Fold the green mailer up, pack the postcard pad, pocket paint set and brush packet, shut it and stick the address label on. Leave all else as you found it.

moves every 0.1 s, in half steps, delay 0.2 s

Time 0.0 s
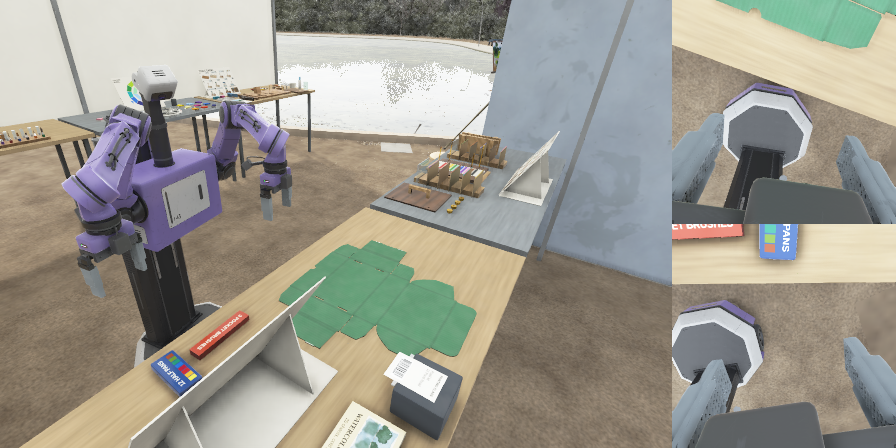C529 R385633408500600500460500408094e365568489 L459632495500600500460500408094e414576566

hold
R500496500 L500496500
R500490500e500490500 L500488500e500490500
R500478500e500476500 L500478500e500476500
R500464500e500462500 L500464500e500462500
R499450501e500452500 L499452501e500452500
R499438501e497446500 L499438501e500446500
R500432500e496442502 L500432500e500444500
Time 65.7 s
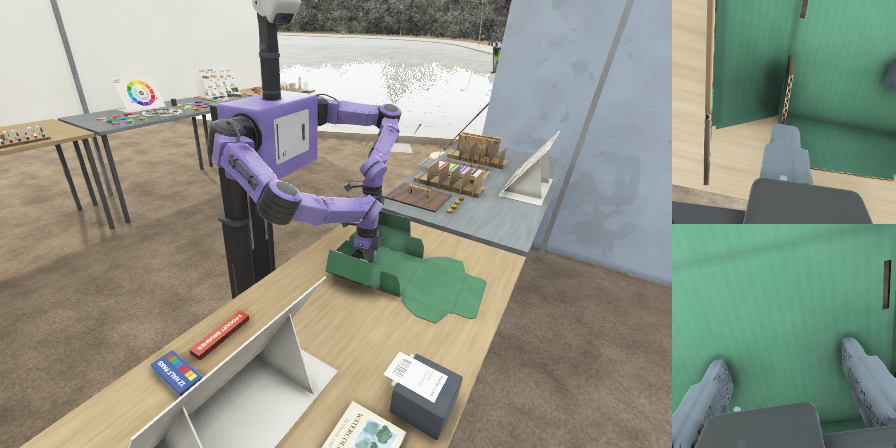C529 R528687503500600500453500412090e468604452 L535670544500600499453499412000e553588621

hold
hold
hold
L475486515
L456462527e500478527
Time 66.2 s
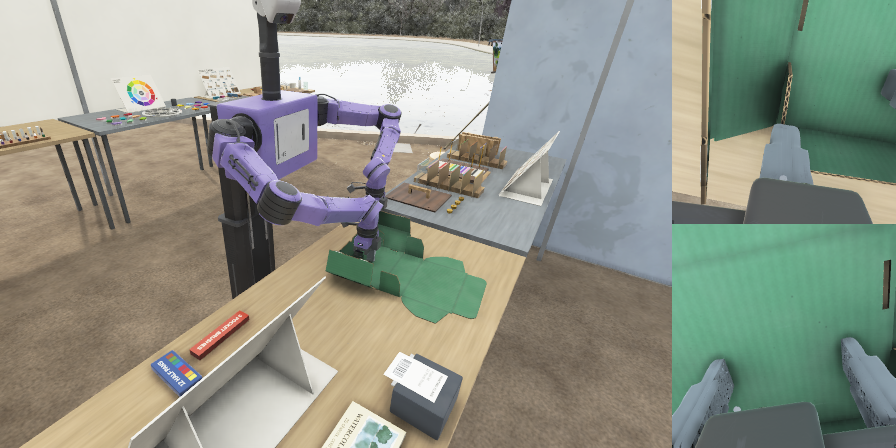C529 R528687503501600500453500412090e468604452 L536670543500600500453500412000e553588621

L481442526e498468534
L526440513e497474530
L576456486500500497500e499482513
L606476462498500496500e502488489
L620494445497500494500e503502470
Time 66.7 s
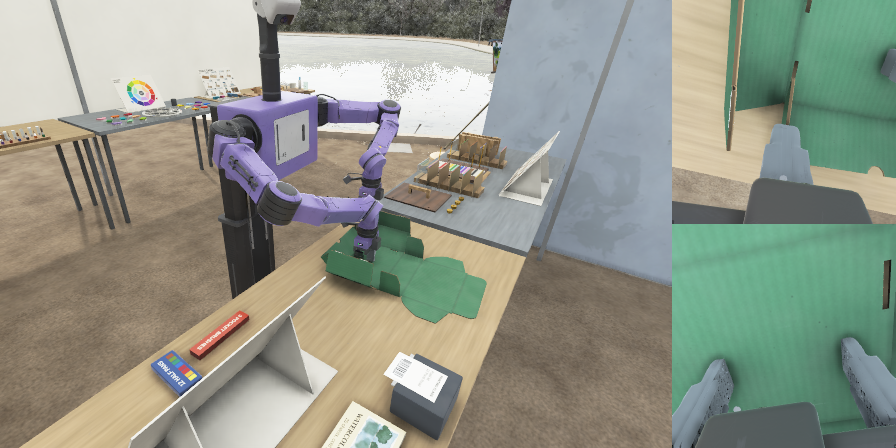C529 R528687503500600500453500412090e468604452 L536661546501600499453499412000e553583625

L626500435496500493500e504508460
L626504432495500490500e504512449
L628508430495500490500e502514445
L626508429495500490500e501516435
L626510429495500490500e497516429
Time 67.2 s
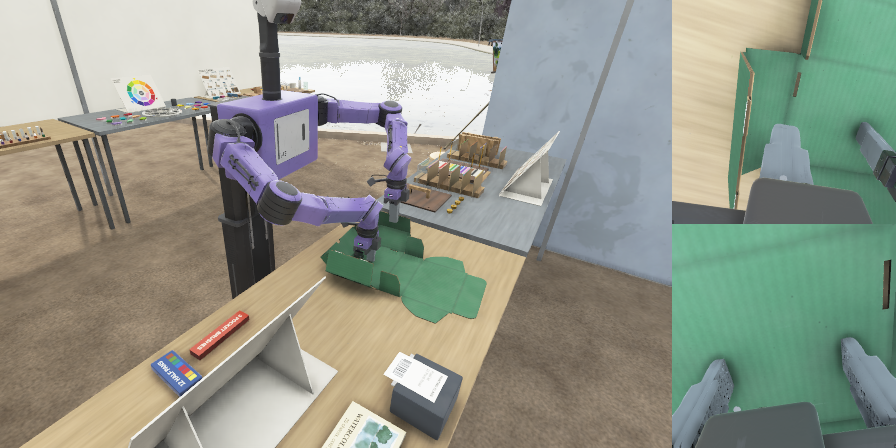C529 R528687503500600500453500412090e468604452 L560660535505600497453500412000e554584617

L623512429495500490500e494522421
L617520434494500492500e490530423
L591542443496500496500
L562564457500500500500
L532582472502500504500
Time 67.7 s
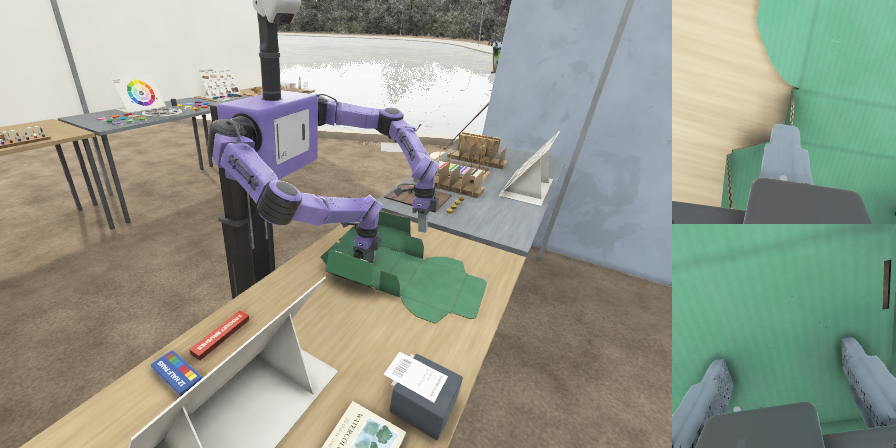C529 R528687503500600500453500412090e468604452 L582663522510599494453500412000e553589602

L512590481503500506500
L501594487503500506500
L495588490504500507500e473548461
L489554498e487532482
L486514503
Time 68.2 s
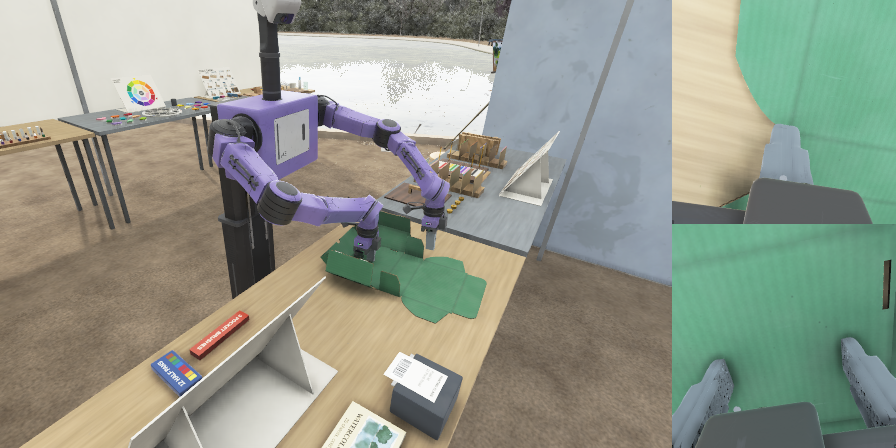C529 R528687503500600500453500412090e468604452 L586679518506600496453500412000e548597591

L482480508499500499500
L482464511498500496500
L475460512497500494500
L468458517495500490500
L461460521492500485500e519468567
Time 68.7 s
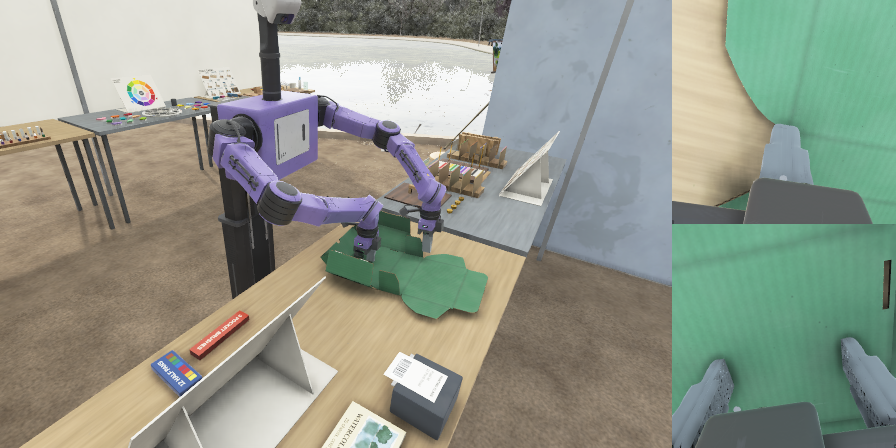C529 R528687503500600500454500411090e468604452 L582676519507600496453500412000e550596595

L454462526489500482500e517470576
L449468529488500478500e514472570
L443474529488500478500e509476566
L440486529488500478500
L439496530488500481500
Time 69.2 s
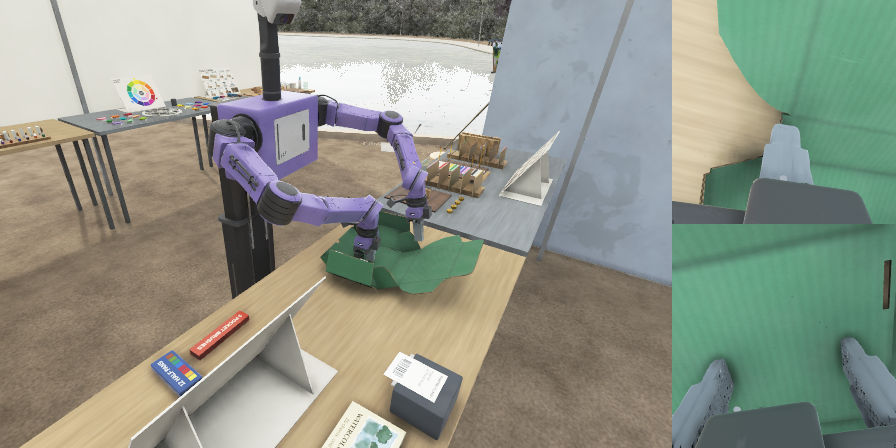C529 R528687503500600500454500411090e468604452 L574668523522597489453500412000e553589609

L440508529490500485500
L443516529493500490500
L449524526e498512526
L457528523499500499500
R499512499 L471526514
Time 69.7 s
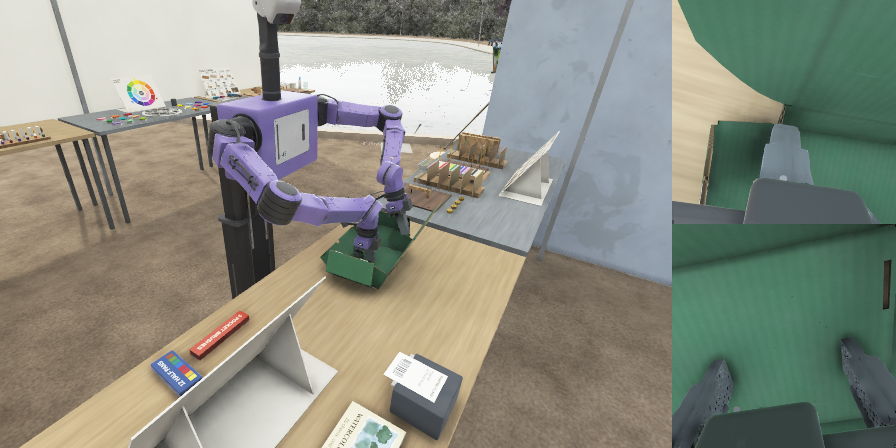C529 R528687503500600500454500411090e468604452 L563667529533593482453500412000e554588617

R499498499 L485520508
R499484499
R497466497e495484490 L500512500
R496432499e494466483
R493402502e492454479
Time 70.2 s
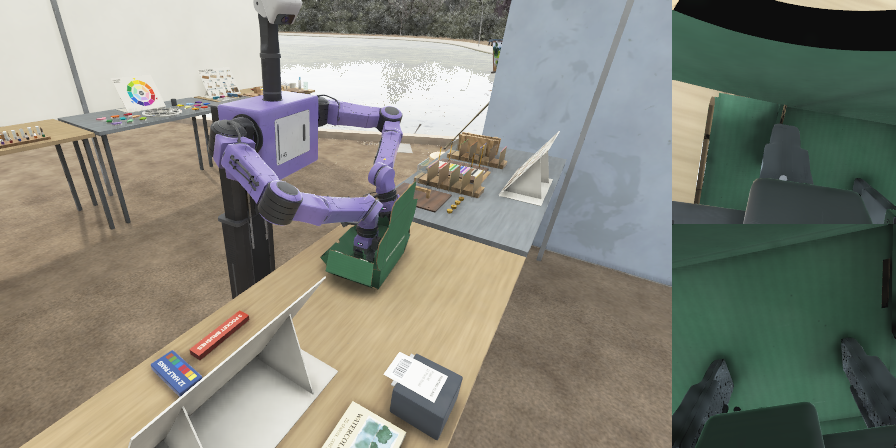C529 R528685503500600500454500411090e468602452 L559669531533592482453500412000e553589619

R492380503500502500500e494438478
R490376502e496432480
R493408502e497448486
R496446502e500470494
hold
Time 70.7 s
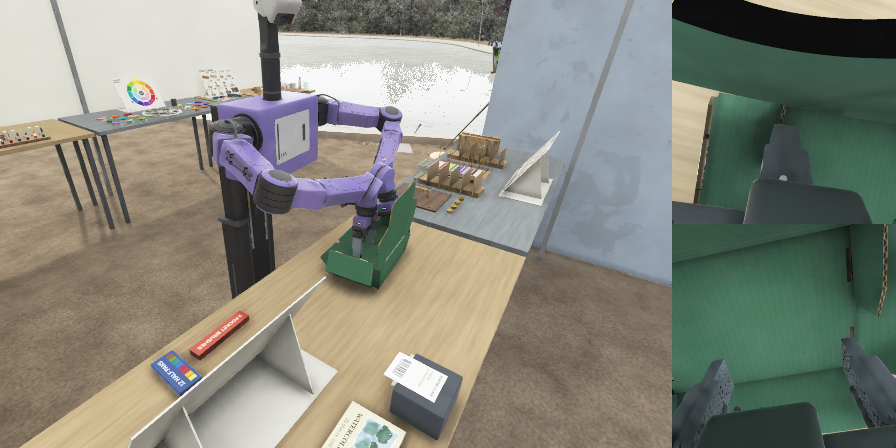C529 R526664504501600500453500412090e466592447 L559669531533593482453500412000e553589618

hold
hold
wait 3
R504504498
hold
hold
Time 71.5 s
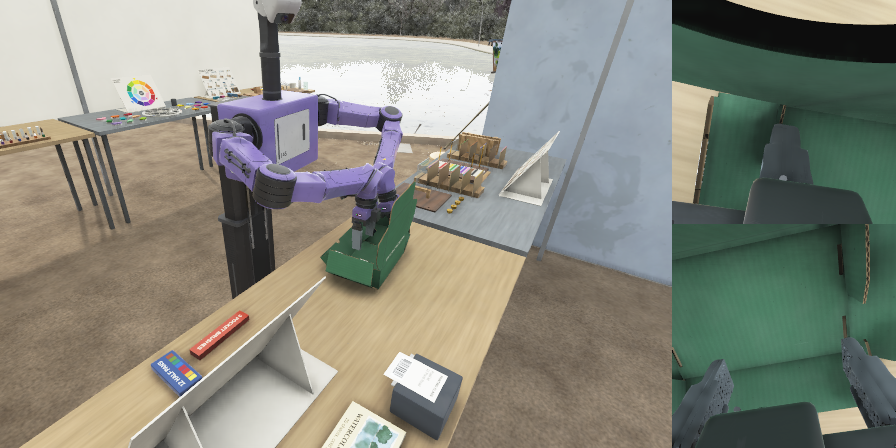C529 R526661504500600500453500412090e466590447 L559669531533593482453500412000e553589618

R503502497
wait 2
R478486485500500500460
R454474473500498500460
R429474459500498500460e430482454
R415486451500498500460e418488453
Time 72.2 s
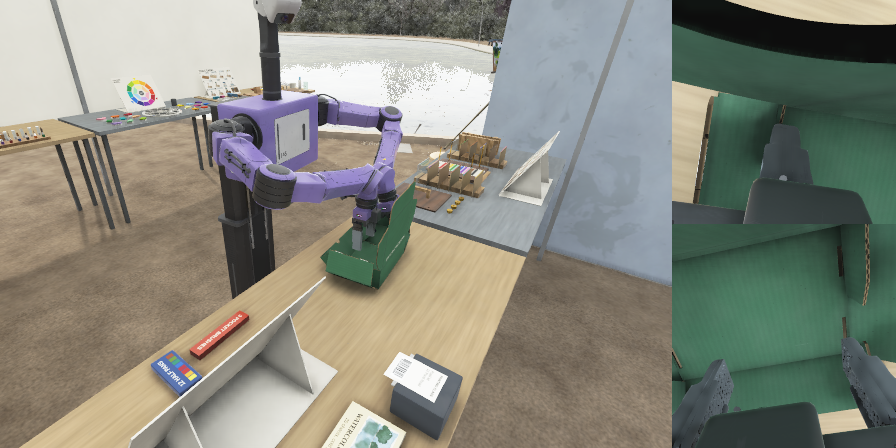C529 R525661503500600500453500412073e464589445 L559669531533593482453500412000e553589618

R413500446500500503460e411498455
R416512449500500503481e408504461
R438522461 L503510500
R461530477
R483536489
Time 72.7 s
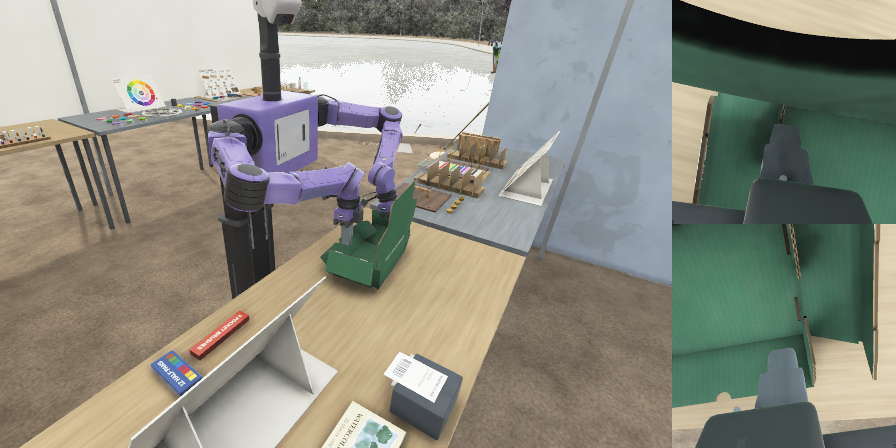C529 R509659493500600500454500411000e447588437 L559669531533593482453500412000e553589618

R497538494
R512530490
R525522485
R535518480
R540520477
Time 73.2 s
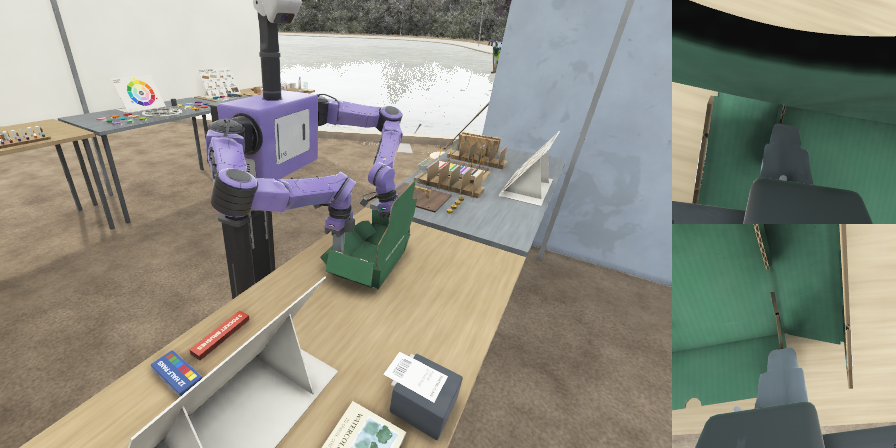C529 R506664491500600500454500411000e446590436 L559669531533593482453500412000e553589618

R542524479e517516508
R539526479
R538528480
R535530480
R531532485
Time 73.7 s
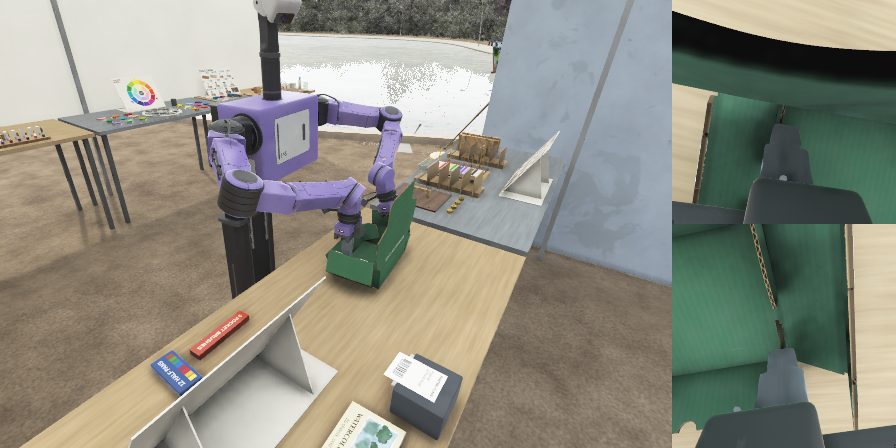C529 R514667487500600500454500411000e450592438 L559669531533593482453500412000e553589618

R524534486
R518534489
R512534492
R508528497
hold
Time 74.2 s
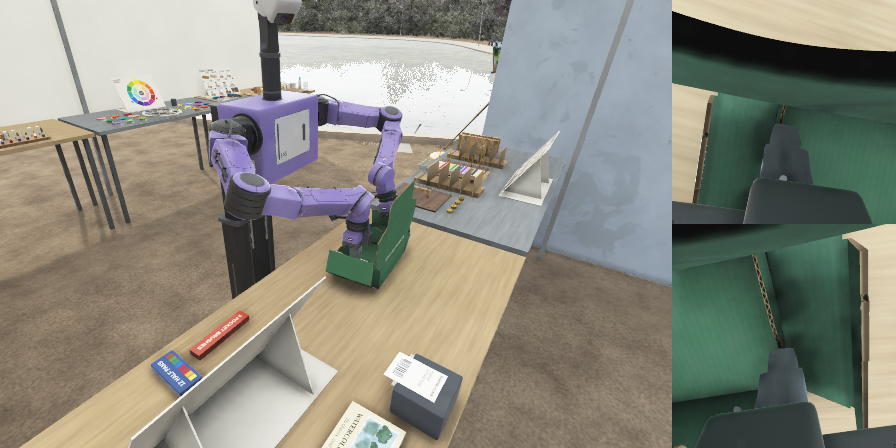C529 R519672484500600500454500411000e452594440 L559669531533593482453499412000e553589618

hold
hold
hold
L503500500
L501486501502500504500
L490460510505502515500
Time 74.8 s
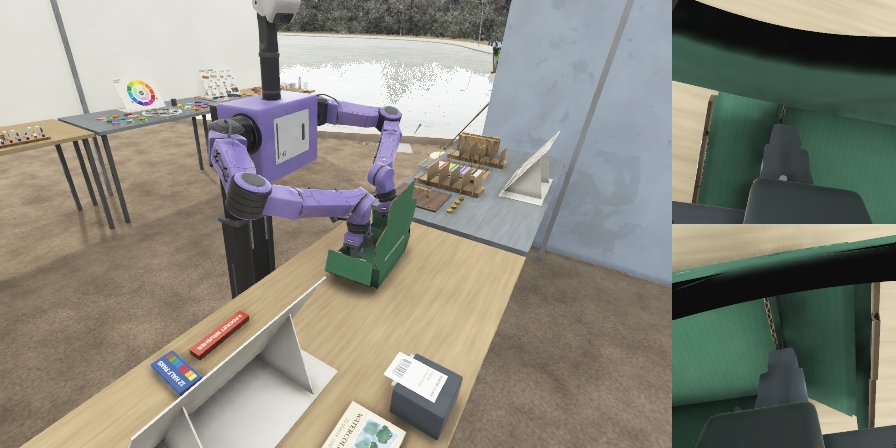C529 R519672484500600500454500411000e453594440 L559669531534592481453499412000e553589618

L477434519508502529500e500466533
R504520493e500514503 L468418528509504541500
L466414539509504546500
L484428561506504544500
L506446585501504540500
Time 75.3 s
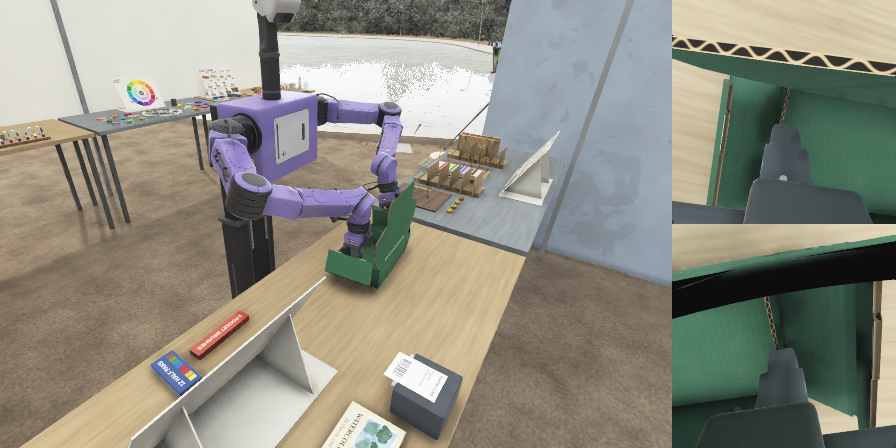C529 R519672484500600500454500411000e453594440 L555659535520597484452495412000e553583625

L528472605497504535500
L542496613493502529500
L543530600485502527500
L537562578478500526500
L524596544470500527500e461548565
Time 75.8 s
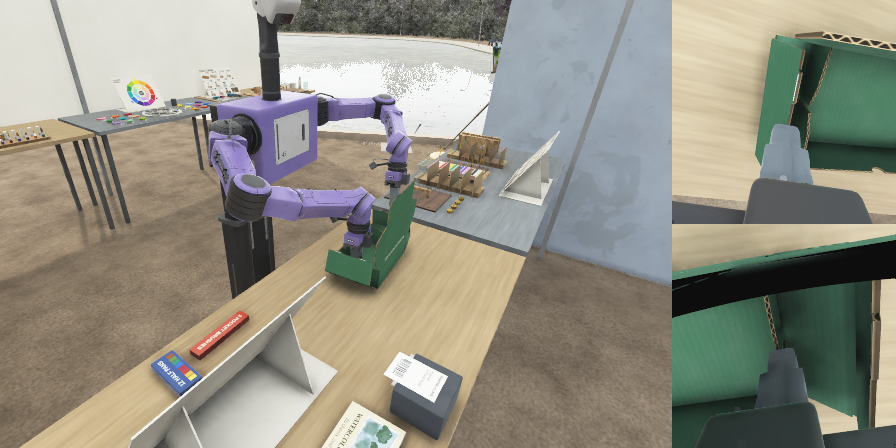C529 R519672484500600500454500411000e452595440 L557651553496598483453483414000e547581646

L513610518465500522500
L506590503472500515500
hold
hold
hold
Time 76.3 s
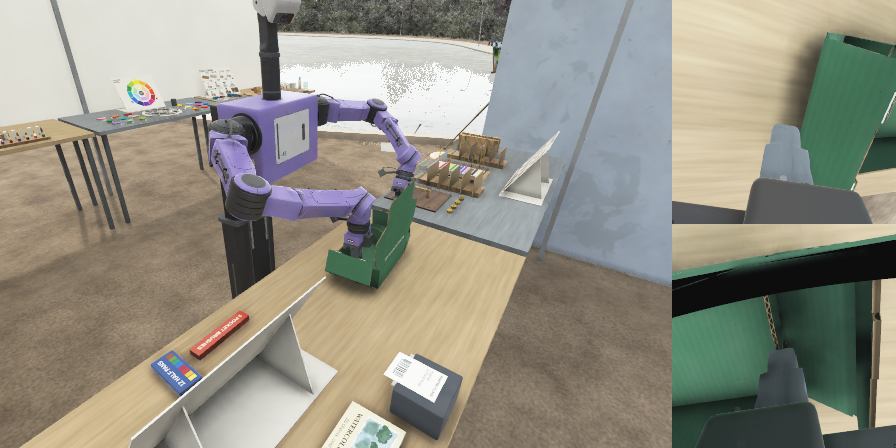C529 R519672484500600500454500411000e452595440 L560667561481592465457460419000e542589653

hold
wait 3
L504504496
L504504493
hold
hold
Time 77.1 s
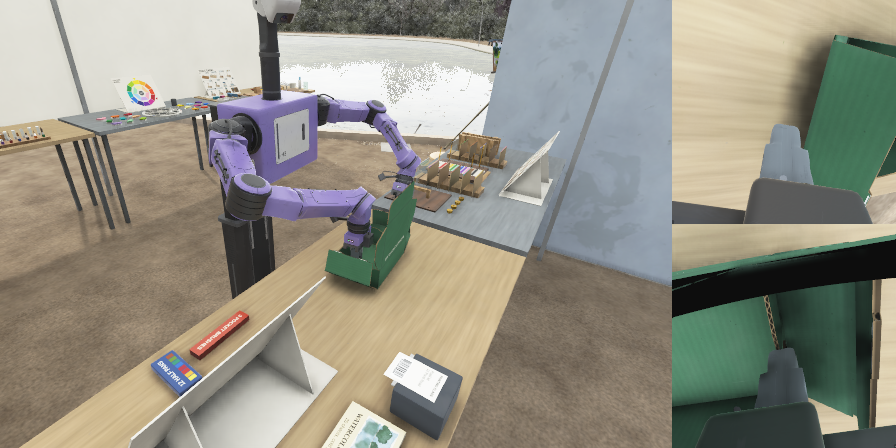C529 R519672484500600500454500411000e453595440 L560669561481591463457458420000e541589653

hold
hold
L491506475489500509540
L479510453476500514540
L468512435468500520540
L466510428464500521517
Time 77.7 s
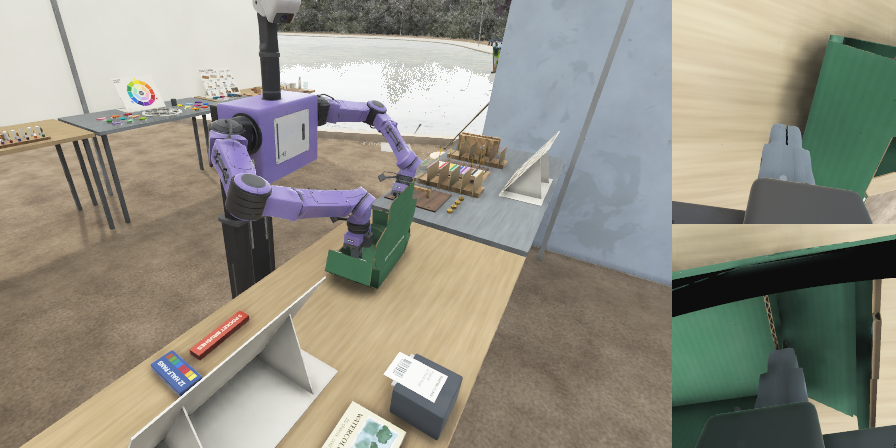C529 R520672484500600500454500411000e453595440 L558669558478588459458453422031e542590653

L468508426465500520500
L468508426469500515500e505538477
L468506429483500509500
L468508432497500500500
L471510440512500492500
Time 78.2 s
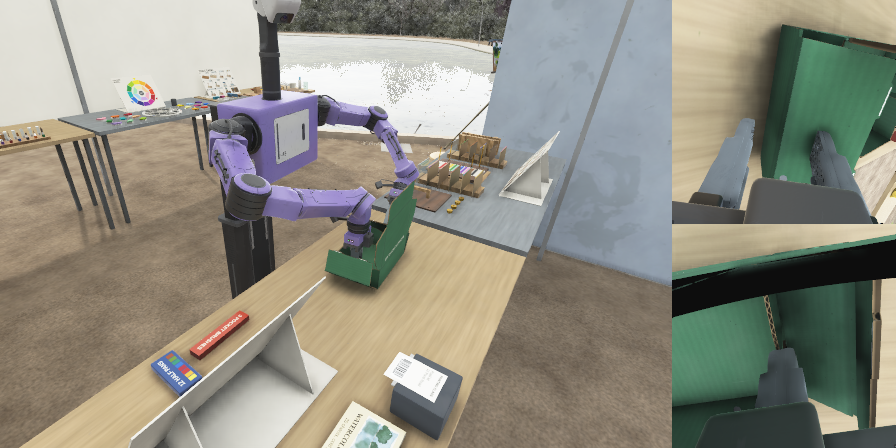C529 R520672484500600500454500411000e453595440 L551670544469575441464433434048e543596649

L477514448525500482500
L486516462529498472500
L495516473528496464500e525472450
L502516483525494458500e520476455
L507516487522494455500e515486457
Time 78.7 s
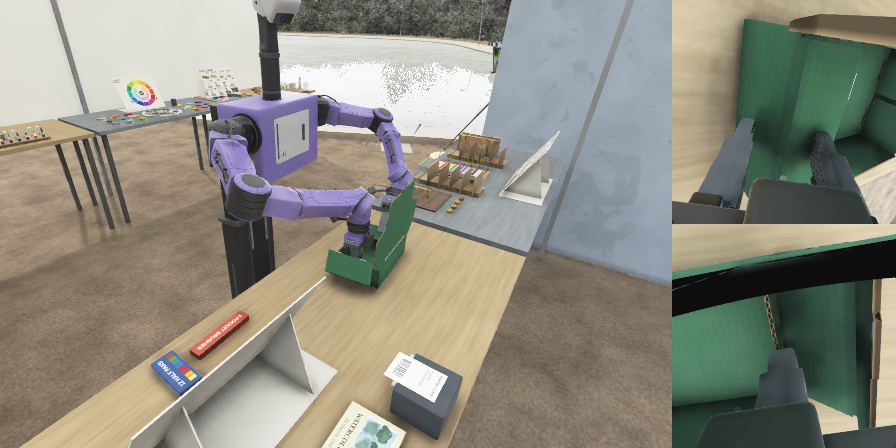C529 R520672484500600500454500411000e453595440 L546672535479585451458447426048e549594638

L508516488520494453500
L510516490518492451500
L511516488517490450500
L512518490515488451500
R503518494 L515520492511488450500
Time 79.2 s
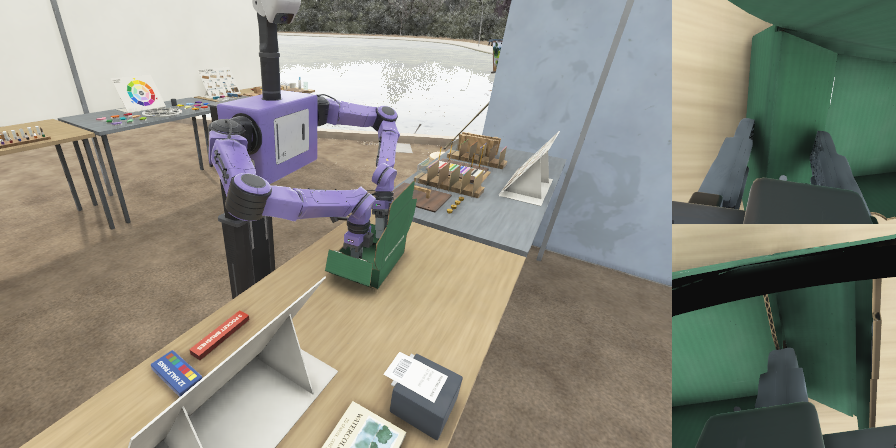C529 R520672484500600500454500411000e453595440 L547675534509593464448473419048e551591630

R503514494 L518522495508488450500
R503510494 L521522501505486450500
R504508496 L521520503503486453500e496538463
R504506496 L517512502500490465500
hold
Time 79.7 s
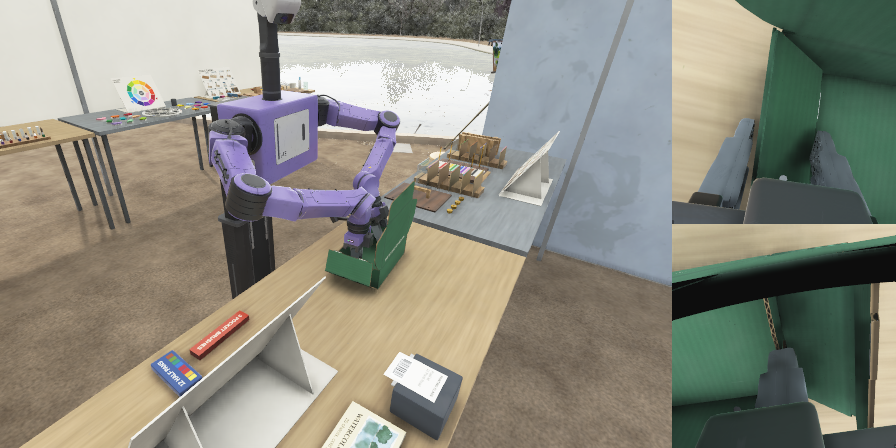C529 R520672484500600500454500411000e452594440 L550679533542586472451496413048e552596620

hold
hold
hold
hold
L509504505507500496470
L514504508514502494500
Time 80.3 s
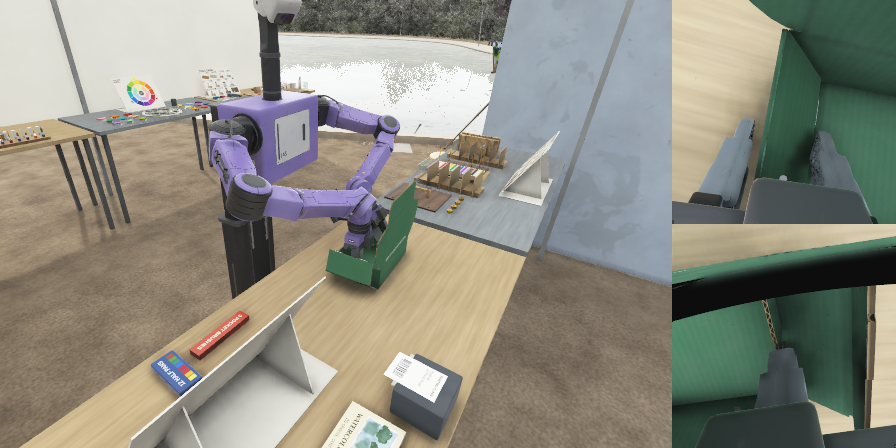C529 R520672484500600500454500411000e453594440 L551679534551582472453500412048e552598619

L514504508521502489500
L512506505525500488500
L509510505521500489500
L507514504515498492493
L506520503
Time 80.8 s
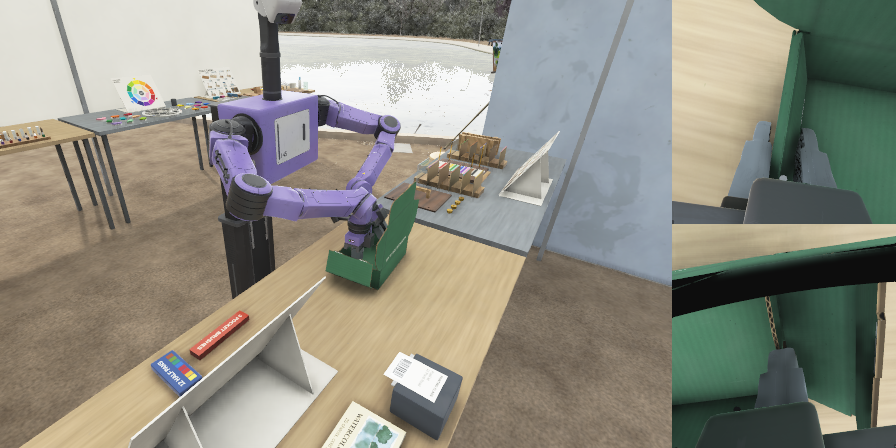C529 R520672484500600500454500411000e453594440 L552680535554581479452510413023e552597615

L506526503506498497500
L504530501
R499508499 L503534500
L503534500504498498506
L503534500
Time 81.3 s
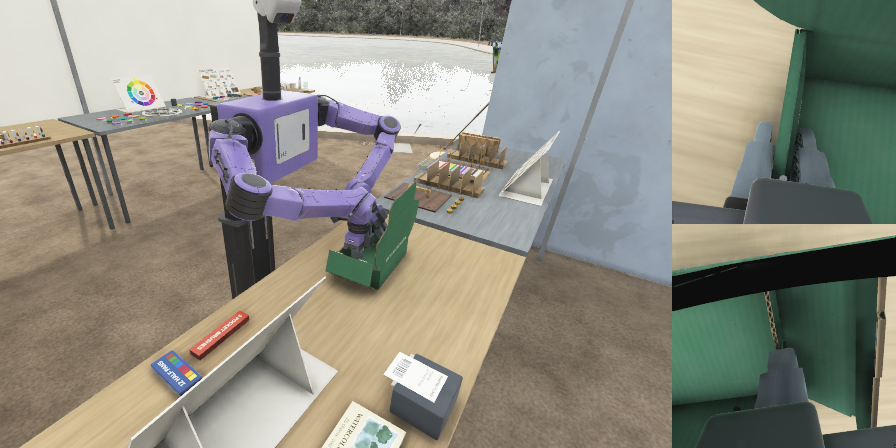C529 R520672484500600499454500411000e453594440 L553681536556581481451514414020e552598614

L503532500
L503532500
hold
hold
hold
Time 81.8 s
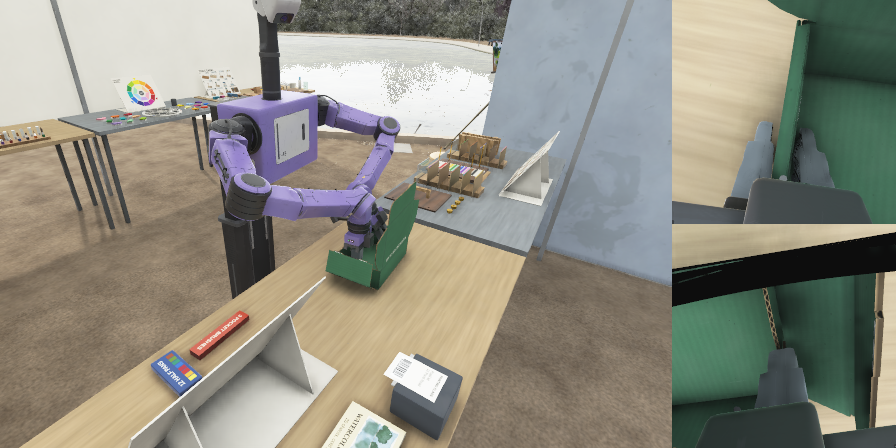C529 R520672483500600499454500411000e453594440 L553682536555582483452514414020e552598613

hold
hold
hold
R501508501 L504526498
hold
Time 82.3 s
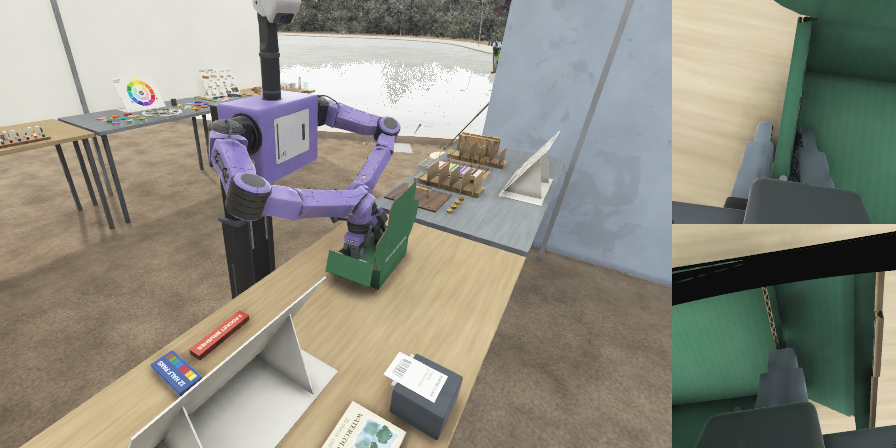C529 R520672483500600499454500411000e452594440 L553683536555582483452515414020e552598613

L504526498498500496510
L504526498498500496503
hold
hold
hold
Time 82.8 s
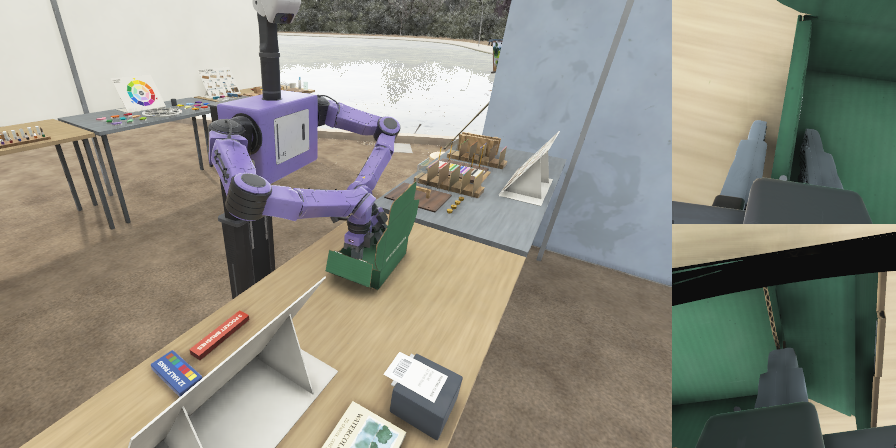C529 R520672484500600499454500411000e453594440 L553683536554583483451514414023e552598613

hold
L506522500498498493504
hold
hold
hold
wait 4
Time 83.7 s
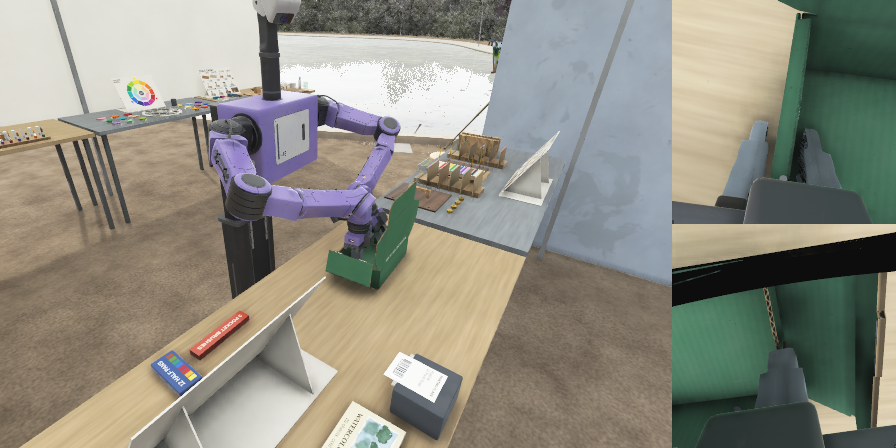C529 R520672484500600500454500411000e453594440 L552683536553583483451514414027e552598613

L506518497498498493491
L506512497
L506508497
L504502496498498493495
hold
hold
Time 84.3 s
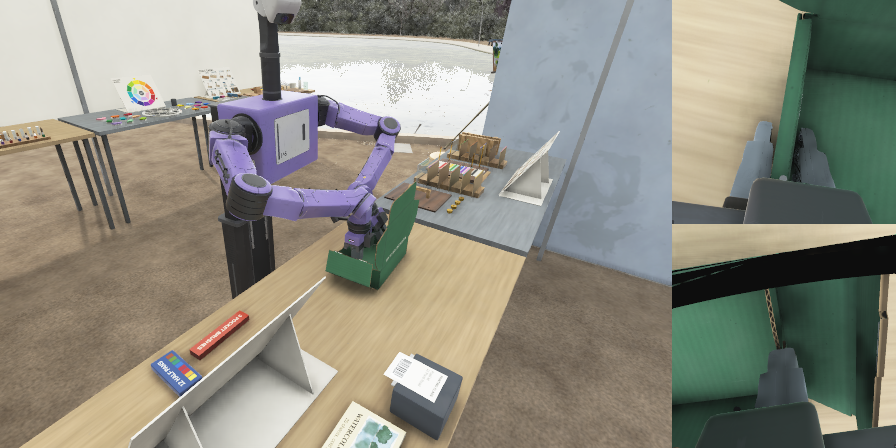C529 R520672484500600500454500411000e453594440 L552683536553583484452514414021e552598613

L504508496500500492500
L503514497501500493507e496518496
L504520498e494522495
L503524500e494522495
Le496516493
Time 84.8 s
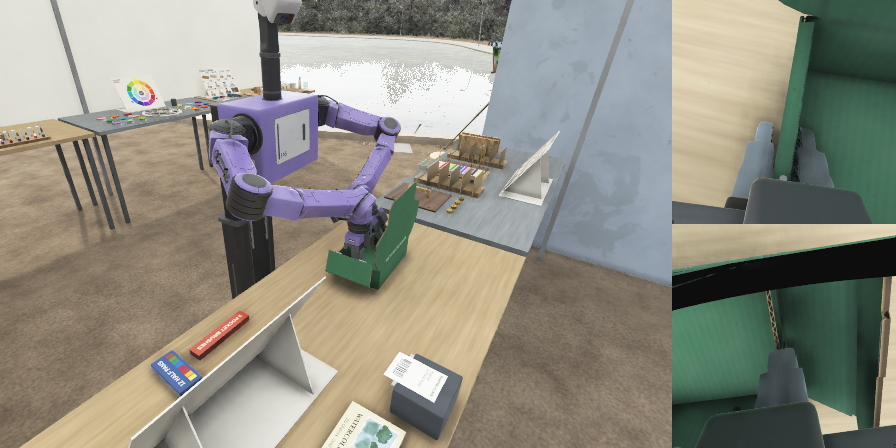C529 R520672484500600500454500411000e453594440 L553683536554582483452514413020e552599614

hold
R500508497 L503524497
L503524500
hold
R500508500
hold
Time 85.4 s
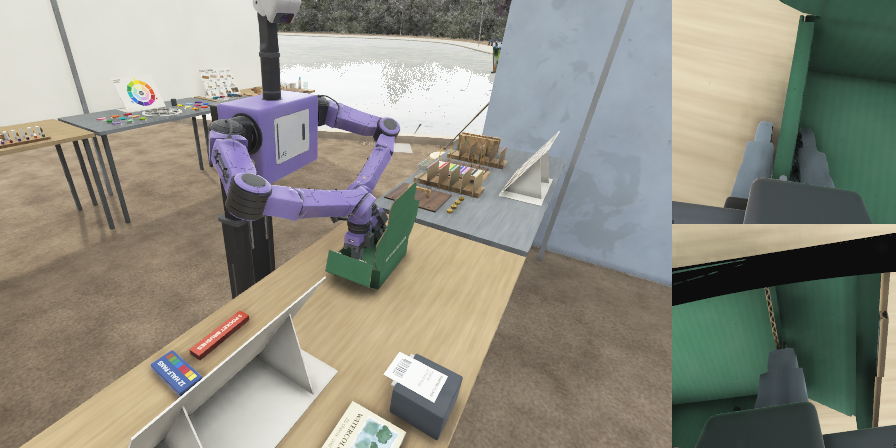C529 R520672484500600500454500411000e453594440 L553683536554582484452514413020e552599614

hold
L503522500500500494510
L504524498500500494503
hold
hold
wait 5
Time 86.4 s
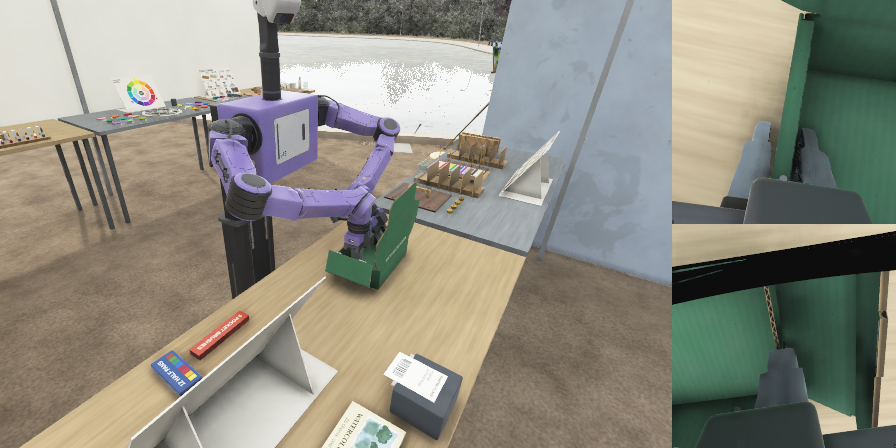C529 R520672484500600499454500411000e453594440 L553684536554583484452514414023e552599613

hold
R500500500
R501486499500500500500
R506452497503502494500
R511414491504504487500e470470483
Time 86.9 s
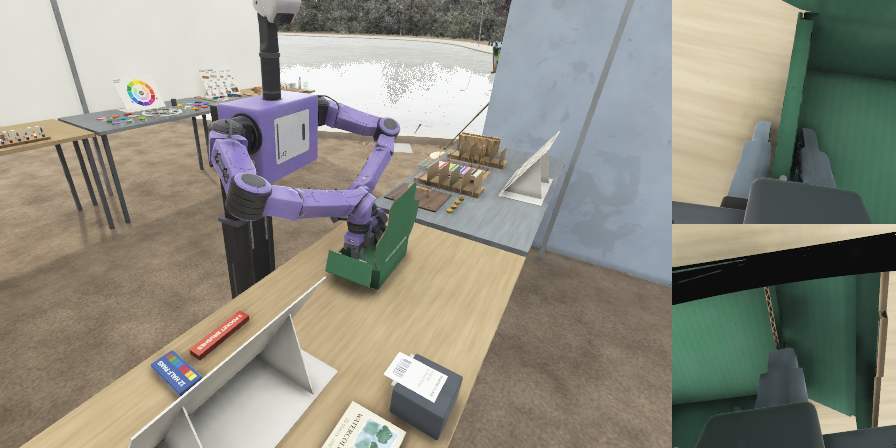C529 R520672484500600500454500411000e452594440 L553684536554583484451515414023e552599613

R509392481508506483500
R500390467511506483500
R480418443514504488500
R459450421517502494500
R441482404518500498500e386494481
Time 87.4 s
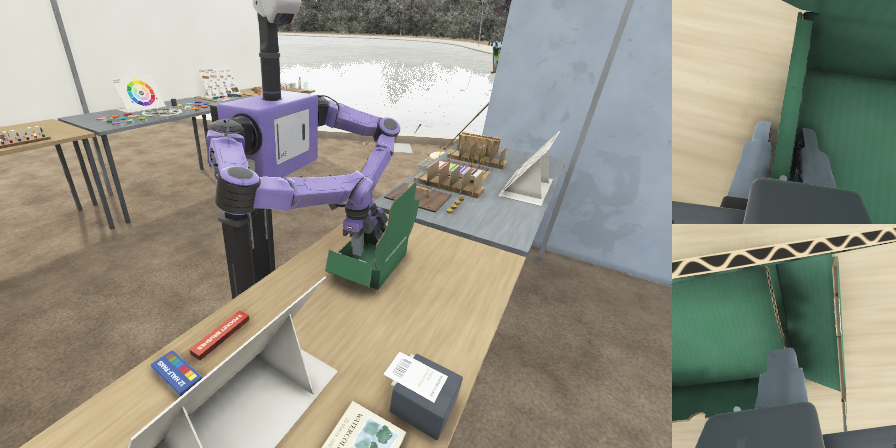C529 R520655481510599503452508413000e443587435 L553684536554583484451515414023e552599613

R437502400521500501500e385504489
R445534413525500496500
R457564432531500493500
R476596461534500487500
R491608483533500485500
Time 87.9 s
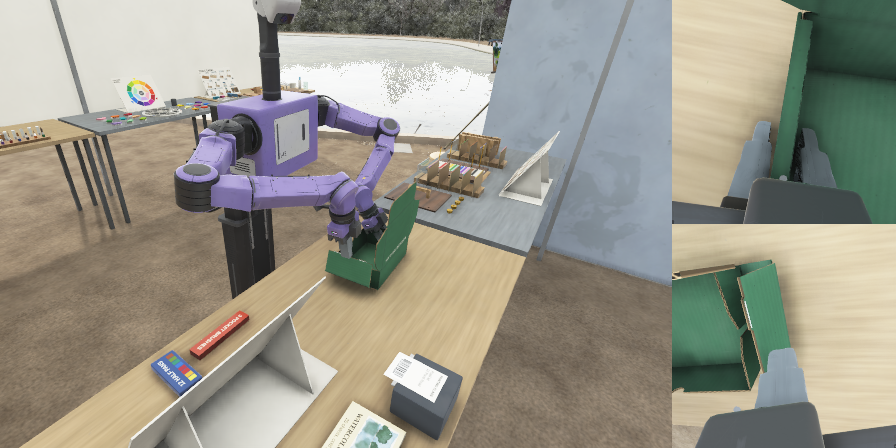C529 R509653464512598518452521415000e421587433 L553684536554583483451515414023e552599613

R501586496524500486500
hold
R504522498
hold
hold
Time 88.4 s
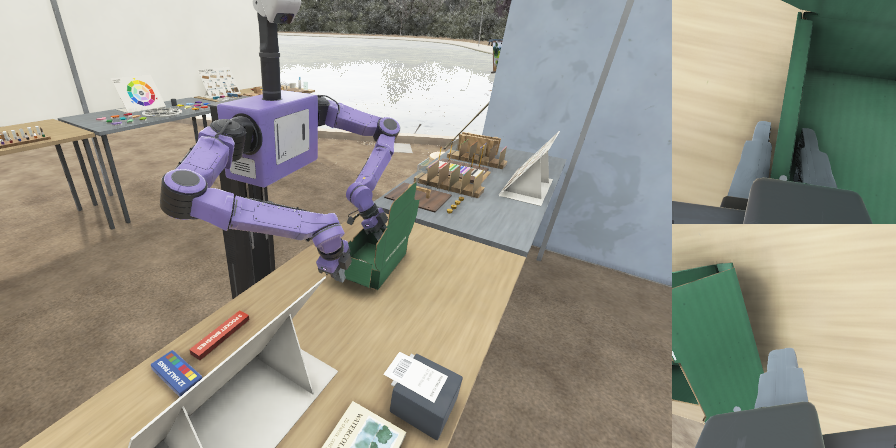C529 R507668461520592534454539420000e418591433 L553684536554583483451515414023e552599613

hold
R515506522511500494540
R527508544524500486540
R538510562533500482540
R542510569538500480511e513530504
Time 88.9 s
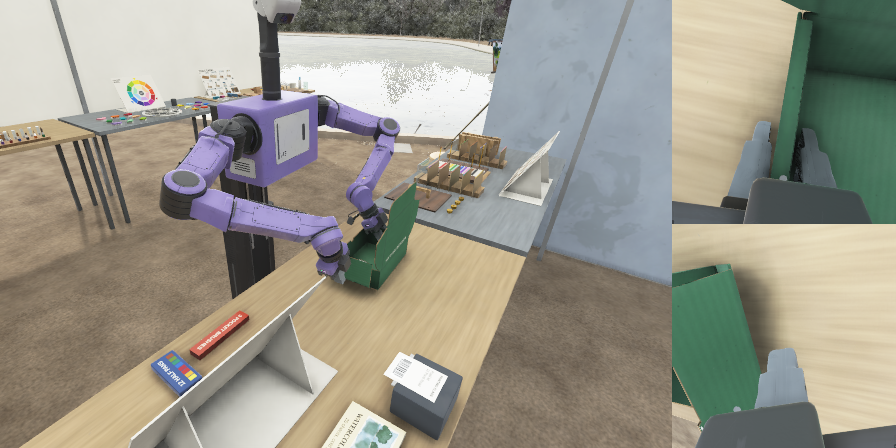C529 R508669462522591536455542421022e418592433 L553684536554583484451515414023e552599613

R545508569536500479500
R543508568533500482500
R542508566
R542508564507500496500
R536510558489500506500
